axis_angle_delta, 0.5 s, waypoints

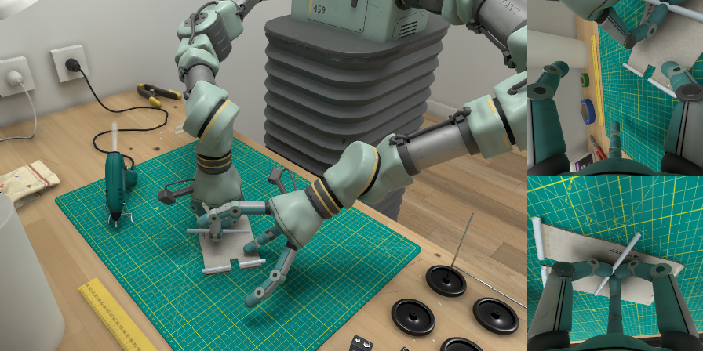R 533 114 7, 0 0 -100, -67 -74 0, 3, tips 0 -13 132, 7 5 133, -7 4 133. L 583 229 64, 70 -42 -57, -71 -41 -57, 139, tips 0 78 146, 67 -39 146, -67 -39 147. Camera 865 587 539, -56 -59 -58, -73 68 1

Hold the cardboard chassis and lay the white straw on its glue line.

right position: -3.5 -4.5 1.5; rotation: -0.01 0.00 1.00 7.8; gripper: 0.0; thumb: 0.0 0.4 -0.2; index: -0.4 -0.3 -0.3; middle: 0.5 -0.2 -0.4
left position: -0.1 0.0 -0.4; rotation: 0.84 -0.53 -0.12 0.7; gripper: 14.2; thumb: 0.0 0.6 -0.2; index: 0.0 0.0 0.0; middle: -0.1 -0.1 -0.1
